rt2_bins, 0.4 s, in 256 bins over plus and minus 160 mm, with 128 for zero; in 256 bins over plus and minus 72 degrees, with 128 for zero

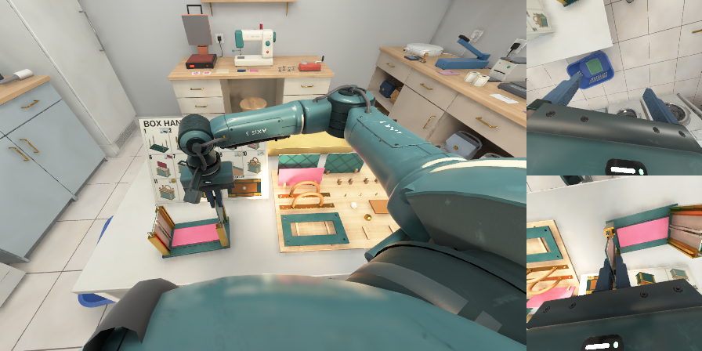R 421 -77 172, 0 0 -100, 33 94 0, 7. L 475 377 426, 0 0 -100, -61 79 0, 110. Base. Head -29 46. Camera 100 -39 582, 61 -34 -72, -49 -87 0

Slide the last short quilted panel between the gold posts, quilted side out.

0 127 128 91 128 128 128 255 128 128 128 128 128 128 0 128 128 128 128 128
